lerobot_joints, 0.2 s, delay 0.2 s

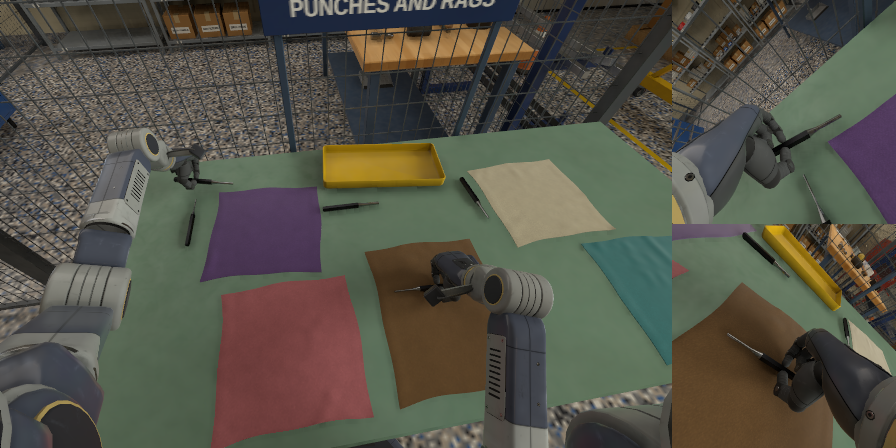R joints -4 -7 15 119 13 -77 -17, 401 -225 850, 0 0 -100, 99 13 0, 1, tips 18 34 107, 18 57 108, 6 44 64, -10 42 57, -22 42 52. L joints 32 59 -36 40 35 -56 -7, 699 383 878, 0 0 -100, -100 -6 0, 2, tips 17 -34 107, 18 -57 108, 6 -44 64, -10 -42 57, -22 -41 52. Torso joints 600. Base. Head 0 52. Camera 109 1 1454, 61 0 -79, 0 -100 0
{"right_j1.pos": -4.0, "right_j2.pos": -7.3, "right_j3.pos": 15.0, "right_j4.pos": 119.5, "right_j5.pos": 13.0, "right_j6.pos": -76.9, "right_j7.pos": -16.9, "right_grip.pos": 1, "right_thumb_x.pos": 17.7, "right_thumb_y.pos": 34.0, "right_thumb_z.pos": 106.6, "right_index_x.pos": 18.5, "right_index_y.pos": 56.6, "right_index_z.pos": 108.1, "right_middle_x.pos": 6.4, "right_middle_y.pos": 44.2, "right_middle_z.pos": 64.2, "right_ring_x.pos": -10.3, "right_ring_y.pos": 42.2, "right_ring_z.pos": 57.0, "right_little_x.pos": -21.9, "right_little_y.pos": 41.5, "right_little_z.pos": 52.3, "left_j1.pos": 31.9, "left_j2.pos": 59.2, "left_j3.pos": -36.1, "left_j4.pos": 40.2, "left_j5.pos": 35.1, "left_j6.pos": -56.1, "left_j7.pos": -7.5, "left_grip.pos": 2, "left_thumb_x.pos": 17.5, "left_thumb_y.pos": -33.5, "left_thumb_z.pos": 106.7, "left_index_x.pos": 18.5, "left_index_y.pos": -57.0, "left_index_z.pos": 107.7, "left_middle_x.pos": 6.2, "left_middle_y.pos": -44.4, "left_middle_z.pos": 64.4, "left_ring_x.pos": -10.0, "left_ring_y.pos": -42.4, "left_ring_z.pos": 57.3, "left_little_x.pos": -21.7, "left_little_y.pos": -40.9, "left_little_z.pos": 52.0, "t1.pos": 599.6, "forward.pos": 0.0, "left.pos": 0.0, "turn_left.pos": 0.0, "pan.pos": -0.1, "tilt.pos": 52.1}

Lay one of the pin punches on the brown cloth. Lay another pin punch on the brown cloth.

{"right_j1.pos": -4.1, "right_j2.pos": -7.5, "right_j3.pos": 14.9, "right_j4.pos": 119.3, "right_j5.pos": 12.9, "right_j6.pos": -76.6, "right_j7.pos": -16.7, "right_grip.pos": 15, "right_thumb_x.pos": 17.7, "right_thumb_y.pos": 25.6, "right_thumb_z.pos": 107.5, "right_index_x.pos": 17.5, "right_index_y.pos": 67.0, "right_index_z.pos": 108.0, "right_middle_x.pos": 6.4, "right_middle_y.pos": 43.7, "right_middle_z.pos": 68.7, "right_ring_x.pos": -10.3, "right_ring_y.pos": 42.2, "right_ring_z.pos": 59.1, "right_little_x.pos": -21.4, "right_little_y.pos": 40.5, "right_little_z.pos": 54.8, "left_j1.pos": 31.9, "left_j2.pos": 59.2, "left_j3.pos": -36.1, "left_j4.pos": 40.3, "left_j5.pos": 35.1, "left_j6.pos": -56.2, "left_j7.pos": -7.5, "left_grip.pos": 0, "left_thumb_x.pos": 17.5, "left_thumb_y.pos": -37.6, "left_thumb_z.pos": 104.8, "left_index_x.pos": 19.4, "left_index_y.pos": -52.3, "left_index_z.pos": 105.3, "left_middle_x.pos": 6.2, "left_middle_y.pos": -44.5, "left_middle_z.pos": 64.5, "left_ring_x.pos": -9.7, "left_ring_y.pos": -42.8, "left_ring_z.pos": 57.0, "left_little_x.pos": -21.1, "left_little_y.pos": -40.1, "left_little_z.pos": 52.6, "t1.pos": 599.6, "forward.pos": -0.2, "left.pos": -0.1, "turn_left.pos": 0.0, "pan.pos": -0.1, "tilt.pos": 52.1}
